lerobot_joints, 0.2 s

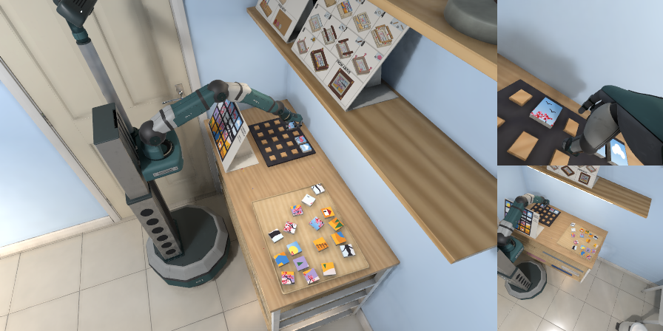R joints -3 65 66 11 14, 797 61 65, 3 15 -99, 99 -15 1, 37, tips 15 11 124, 15 83 126, 6 43 74. Torso joints 677. Base. Camera 162 -1058 1227, 19 62 -76, 93 -36 -6
{"j1.pos": -2.9, "j2.pos": 65.0, "j3.pos": 65.6, "j4.pos": 11.3, "j5.pos": 14.2, "grip.pos": 38, "thumb_x.pos": 15.0, "thumb_y.pos": 11.4, "thumb_z.pos": 124.4, "index_x.pos": 15.2, "index_y.pos": 82.8, "index_z.pos": 125.6, "middle_x.pos": 6.4, "middle_y.pos": 43.4, "middle_z.pos": 73.6, "t1.pos": 677.2, "forward.pos": 0.0, "left.pos": 0.0, "turn_left.pos": 0.0}

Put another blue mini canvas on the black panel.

{"j1.pos": 2.5, "j2.pos": 61.4, "j3.pos": 73.3, "j4.pos": 7.2, "j5.pos": 16.5, "grip.pos": 39, "thumb_x.pos": 15.1, "thumb_y.pos": 11.5, "thumb_z.pos": 124.3, "index_x.pos": 15.3, "index_y.pos": 83.2, "index_z.pos": 125.2, "middle_x.pos": 6.4, "middle_y.pos": 43.5, "middle_z.pos": 74.1, "t1.pos": 677.2, "forward.pos": 0.1, "left.pos": 0.0, "turn_left.pos": 0.0}
